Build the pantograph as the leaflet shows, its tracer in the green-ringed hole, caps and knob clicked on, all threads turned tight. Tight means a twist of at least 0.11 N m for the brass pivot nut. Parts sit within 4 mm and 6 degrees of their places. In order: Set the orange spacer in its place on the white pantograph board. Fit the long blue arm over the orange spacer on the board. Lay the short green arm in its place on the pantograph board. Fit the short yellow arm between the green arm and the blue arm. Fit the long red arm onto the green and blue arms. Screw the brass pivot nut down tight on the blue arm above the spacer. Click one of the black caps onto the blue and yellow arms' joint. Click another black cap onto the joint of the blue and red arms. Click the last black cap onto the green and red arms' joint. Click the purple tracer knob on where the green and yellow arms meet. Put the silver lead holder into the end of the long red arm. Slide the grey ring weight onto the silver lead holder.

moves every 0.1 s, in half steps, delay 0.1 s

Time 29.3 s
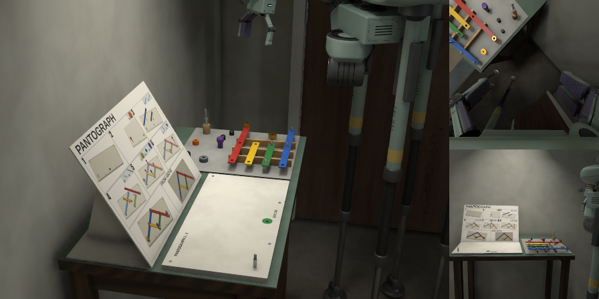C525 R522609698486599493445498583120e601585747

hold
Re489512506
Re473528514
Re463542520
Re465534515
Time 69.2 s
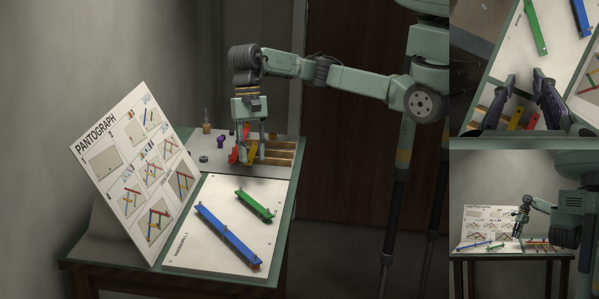C525 R515651578505594467401500485034e572623659

R508502606500532500500
R507502604499530498500
R506502602499530498500
R506508596500528500500
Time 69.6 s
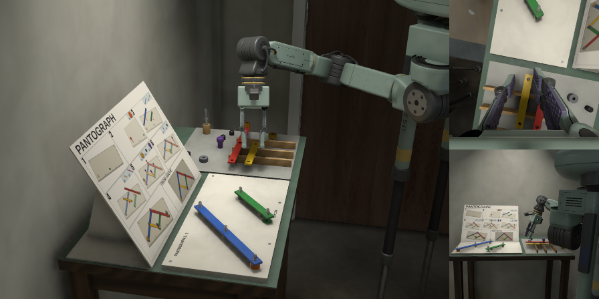C525 R517652598498594466400500505034e584625668

R506518583502524499500
R502530557502516499500
R501534525500508500500
R500524506
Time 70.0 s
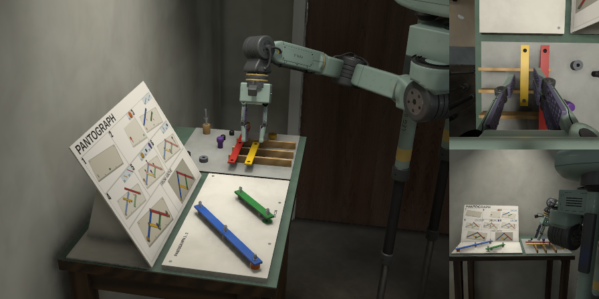C525 R517656612493594466402500520034e596628674

hold
hold
hold
R499514498
R499528498
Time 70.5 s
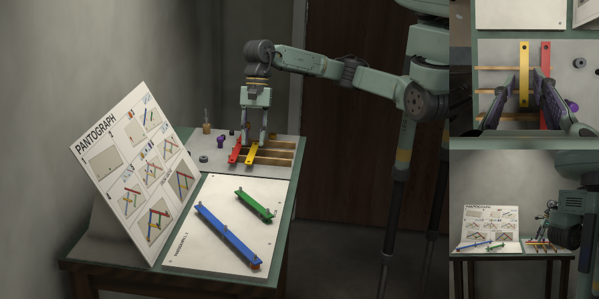C525 R517659613493594467402500521034e597630674

R500536500
R500528500502500499500
R502518499
hold
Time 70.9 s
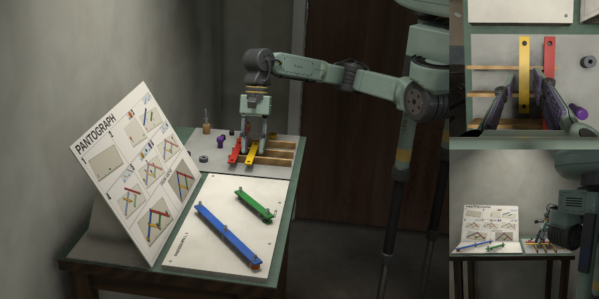C525 R518665613493594467402500520034e598632674

hold
hold
R498500501500500500466
hold
hold
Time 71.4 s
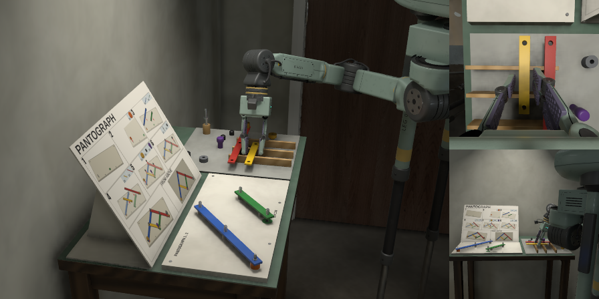C525 R517665613493594467402500520030e598633674

hold
hold
hold
hold
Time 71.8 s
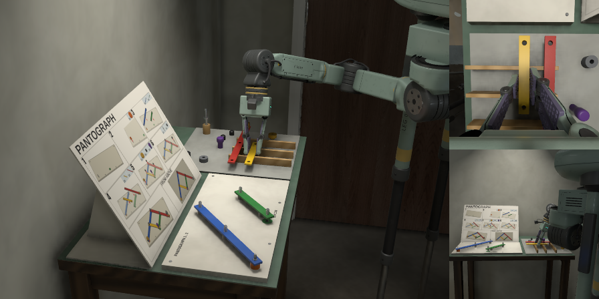C525 R517665613493594467402500520019e598633674

hold
hold
hold
R499474498
R501448491500502500500
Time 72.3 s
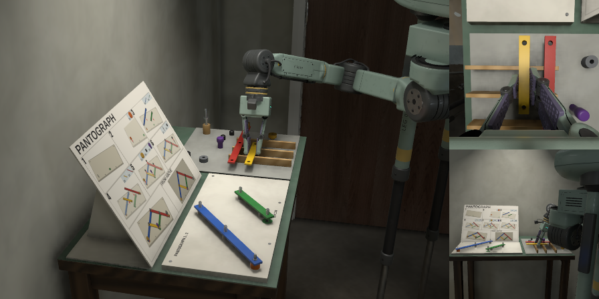C525 R517665613494594467402500520019e598633674

R498438460500510500500e476470494
R495450425500518500500e463474486
R494470398500522500500
R495486389500524500500
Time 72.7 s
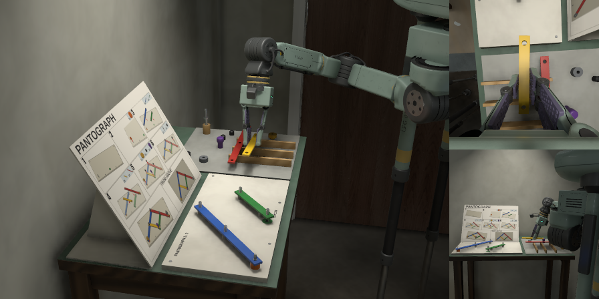C525 R517653602490594468404500529019e593627673

R494496382500526500500
R493498383498526501500
R492496388498526501500
R494496387498526501500
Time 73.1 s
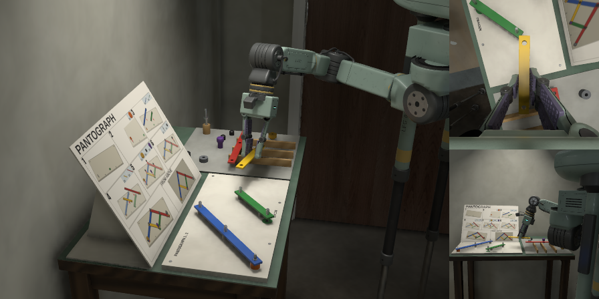C525 R515652578485594470411500546019e580621665

R494496382500526500500
R493496385500526500500
R493496383500528500500
R493496385499528503500
